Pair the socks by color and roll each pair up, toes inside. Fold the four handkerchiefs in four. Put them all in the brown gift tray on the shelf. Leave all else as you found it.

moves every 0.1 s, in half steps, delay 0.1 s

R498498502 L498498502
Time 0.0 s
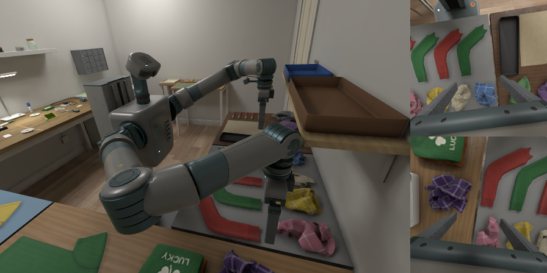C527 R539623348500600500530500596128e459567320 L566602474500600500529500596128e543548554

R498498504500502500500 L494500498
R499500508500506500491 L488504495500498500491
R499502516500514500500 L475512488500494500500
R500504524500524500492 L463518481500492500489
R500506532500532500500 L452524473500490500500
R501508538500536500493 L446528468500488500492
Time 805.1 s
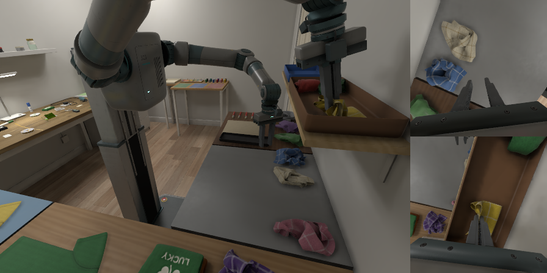C527 R577548367526596497596474489003e479470344 L570626459500600500405501470037e553532539

R486508503
R492502501500500502500
hold
hold
hold
R498498502500500502510
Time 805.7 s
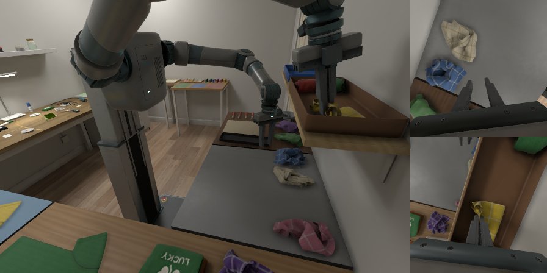C527 R576549368524597497596476489003e479470344 L570626459500600500405501470037e553532539

R496498502500500504507
R492496503500500504500
R490494503500500506507
R488494503501500508500
R488494503501498508511
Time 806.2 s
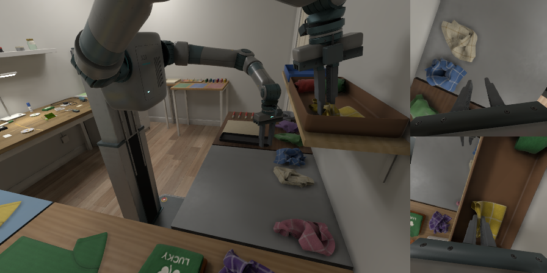C527 R575549368521598498597479489010e480470345 L570626459500600500405500470037e553532539

R488490503501498508500
R488486503501500510500
R488480503501500510500
R488476505501500510500
R490468503501500508500
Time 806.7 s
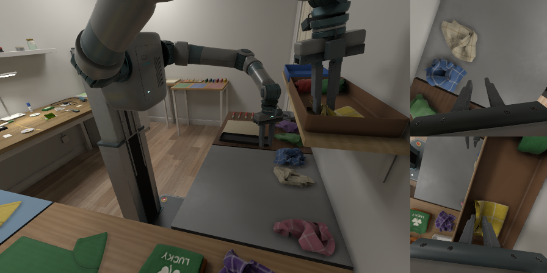C527 R573546368514599498598486490021e481470347 L570626459500600500405501470037e553532539

R494460502500500506505
R498450500
R500442500500500500505
R502434502500500496500e501476520
R502432502499500492506
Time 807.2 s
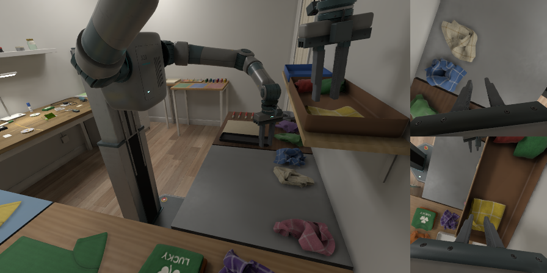C527 R573537368511599499599489490031e481466350 L570626459500600500405500470037e553532539

R502434502497500488500
R500436504497500486503
R500448504499500488500
R500460502499500492500
R500478500500500496500
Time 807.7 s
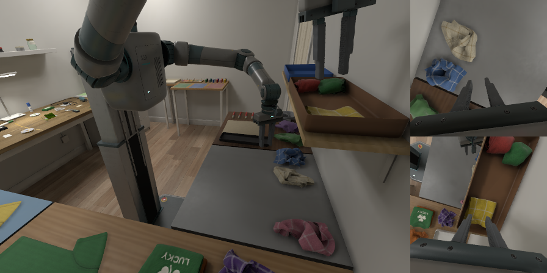C527 R574524369518598498598481490040e477461350 L570626460500600500405500470037e553532539

hold
R498496502
hold
hold
hold
hold
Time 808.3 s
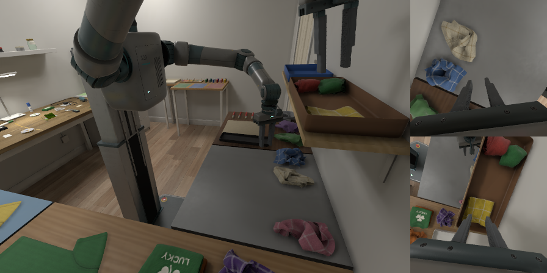C527 R574522368520598498597480490040e477460350 L570626460500600500405500470037e553532539

R496498500
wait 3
R496510502500504502494
R496522502500508504482
R496540502503512508500
R496552500503516510488
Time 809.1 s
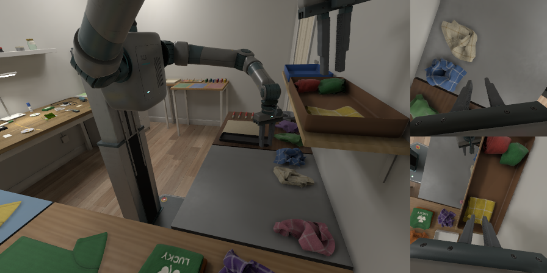C527 R573525369518598497597482486022e478461350 L570626460501600500405501470037e553532539

R496560500503520512500
R496562500503520512490e535528516
R496560500503518512500
R496560500503514510500
R496554500
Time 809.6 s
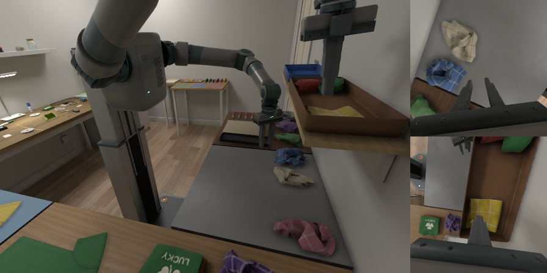C527 R573539368508600498596491472000e483467352 L570626460500600500405500470037e553532539

R496552498500504502500
R494544494
R491538491 L498498500
R487524485
R484512477
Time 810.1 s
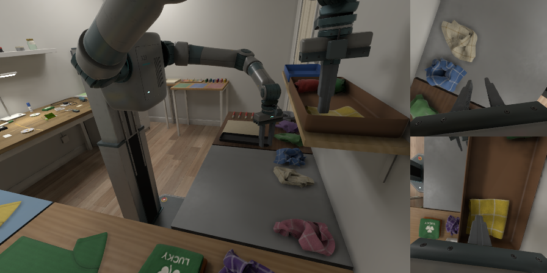C527 R572549367507600498595493471000e484471349 L570626459500600500405501470037e553532539

R482502471
R480498467
R480498469
R480498471
R484500477e497518484
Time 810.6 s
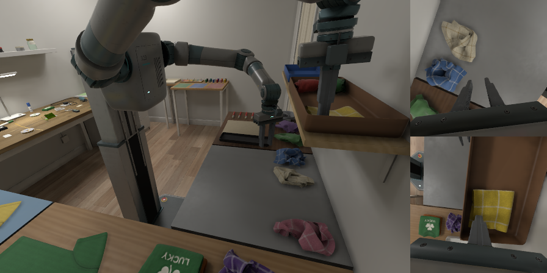C527 R569550360507600498595492471000e480472344 L570626459500600500405500470037e553532539

R489502483e501522486
R491504489e503520490
R494502494
hold
R496498500
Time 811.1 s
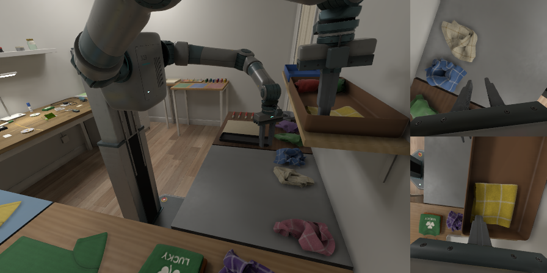C527 R567550357507600498595492471000e478474342 L570626459500600500405501470037e553532539

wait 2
R498500500
R498504500
R498508502
R498510502
R498510502
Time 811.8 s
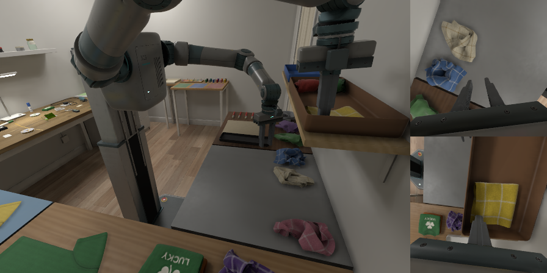C527 R567552357507600498595492471000e478475341 L570626459500600500405500470037e553532539

R498510502
R498512500
hold
R498510500
hold
hold
